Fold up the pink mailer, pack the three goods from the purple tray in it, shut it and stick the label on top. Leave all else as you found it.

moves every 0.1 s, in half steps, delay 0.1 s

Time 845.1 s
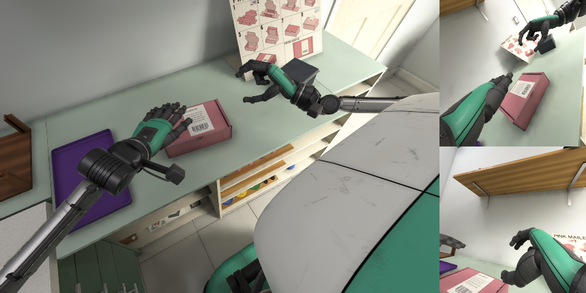C557 R513602360411543515473424559055t515512625i523582625m506581625r490540566l479539560e642589316 L465615321507595530477531408030t555396574i527356597m504347602r483355597l460377585e417582209

hold
hold
hold
hold
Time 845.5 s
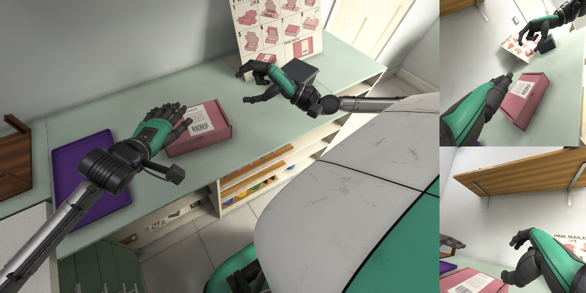C557 R513602360411543515473424559055t515512625i523582625m506581625r490540566l479539560e642589316 L465615321507595530478531408030t555396574i527356597m504347602r483355597l460377585e417582209

hold
hold
hold
hold
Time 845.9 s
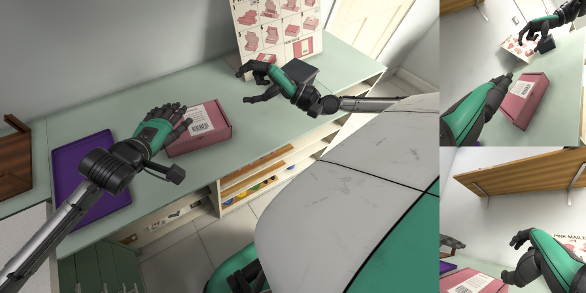C557 R513602360411543515473424559055t515512625i523582625m506581625r490540566l479539560e642589316 L465615321507595530478531408030t555396574i527356597m504347602r483355597l460377585e417582209

done
